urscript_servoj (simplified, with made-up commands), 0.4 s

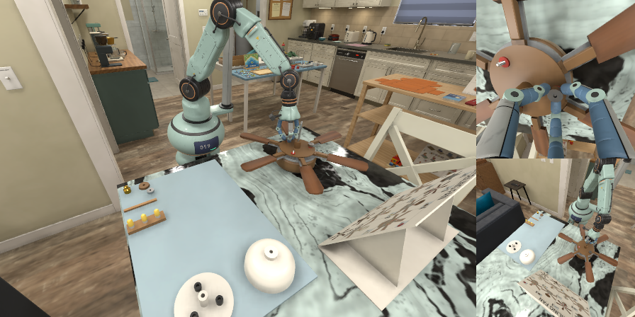R joints -33 22 108 -15 37 -103, 420 256 101, 16 0 -99, -83 54 -13, 21, tips 0 -18 147, 15 9 146, -16 10 146. Torso joints 282. Base. Camera 1032 -368 574, -71 42 -57, 51 86 0
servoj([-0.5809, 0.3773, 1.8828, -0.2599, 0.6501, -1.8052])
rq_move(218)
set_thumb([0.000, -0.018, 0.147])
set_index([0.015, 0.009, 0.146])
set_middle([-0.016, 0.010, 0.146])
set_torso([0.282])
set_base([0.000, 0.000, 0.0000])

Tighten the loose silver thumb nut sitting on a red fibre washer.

servoj([-0.5787, 0.3763, 1.8844, -0.2539, 0.6475, -0.9238])
rq_move(245)
set_thumb([0.000, -0.010, 0.143])
set_index([0.005, 0.003, 0.141])
set_middle([-0.006, 0.003, 0.141])
